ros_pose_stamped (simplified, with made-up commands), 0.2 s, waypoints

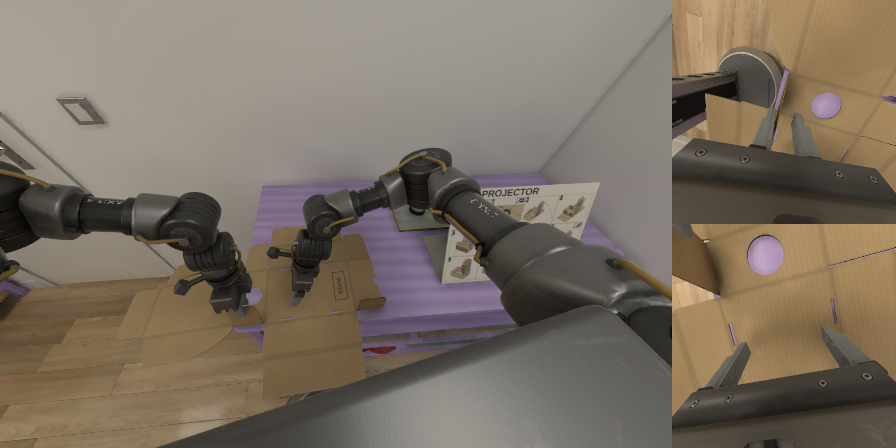R 440 26 40, 4 34 -94, 99 -14 -1, 100. L 387 160 93, -17 2 -98, 98 -13 -18, 23. Base. Head -15 50. Camera 125 -19 671, 62 -17 -77, -26 -97 0
right_pose: {position: {x: 0.4397, y: 0.0256, z: 0.0397}, orientation: {x: -0.743, y: -0.646, z: -0.131, w: 0.117}}
right_gripper: {position: 0.0999}
left_pose: {position: {x: 0.3867, y: 0.1598, z: 0.0935}, orientation: {x: -0.748, y: -0.658, z: 0.059, w: 0.066}}
left_gripper: {position: 0.0235}
base: {forward: 0.0000, left: 0.0000, turn_left: 0.000}
head: {pan: -0.261, tilt: 0.871}

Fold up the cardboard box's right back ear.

right_pose: {position: {x: 0.4404, y: 0.0254, z: 0.0397}, orientation: {x: -0.739, y: -0.650, z: -0.131, w: 0.117}}
left_pose: {position: {x: 0.3993, y: 0.1565, z: 0.1154}, orientation: {x: -0.751, y: -0.655, z: 0.056, w: 0.062}}
left_gripper: {position: 0.0595}
